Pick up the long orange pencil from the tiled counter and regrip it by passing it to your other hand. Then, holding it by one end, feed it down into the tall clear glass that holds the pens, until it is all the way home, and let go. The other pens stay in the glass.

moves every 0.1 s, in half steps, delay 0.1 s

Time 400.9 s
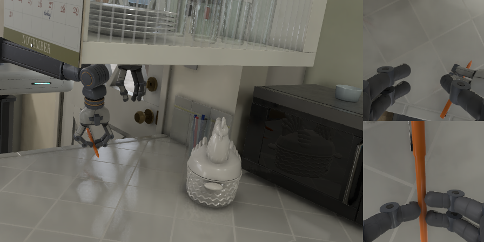C515 R446622582503597524593488536004t500488629i512509630m488509630e423560580 L470580600520595478444492417034t500528646i512477647m488477647e440527631

R510480503524532500500 L490498497482486488500t500496500
R510480503524532500500 L490498497482488488500t500494499i500503499m500503499
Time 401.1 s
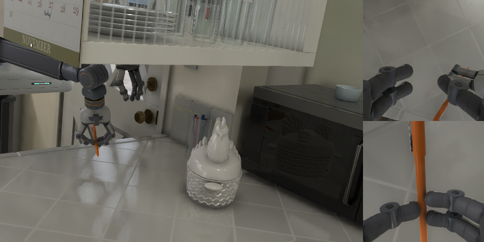C515 R447619583506594533596486523004t500488629i512509630m488509630e423559576 L470580600526593473448490415027t500525645i512480646m488480646e437529634

R511480505524532500500 L492498499483488487500t500498500i500499500m500499500
R511480505526532501500 L492498499483486487500
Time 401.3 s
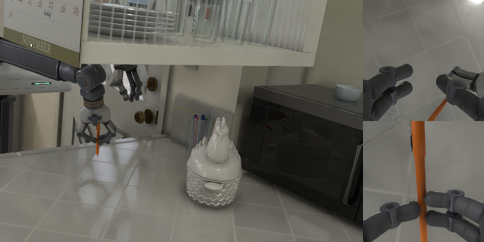C515 R449618583510591540598485511004t500488629i512509630m488509630e422560573 L469580599531590469452486414025t500523645i512480646m488480646e433530636

R509480506526532501500 L492498499483486487500i500498501m500498501
R511478505526534501500 L490496497482486488500
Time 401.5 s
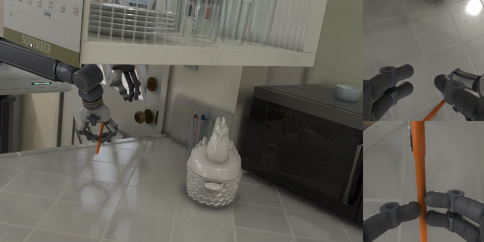C515 R450616584514587546599485498004t500488629i512509630m488509630e421560569 L469580599536586465455484412025t500522645i512480646m488480646e429532638

R510478503524534500500 L490496497482486488500
R511480505524532500500 L489498498482486488500
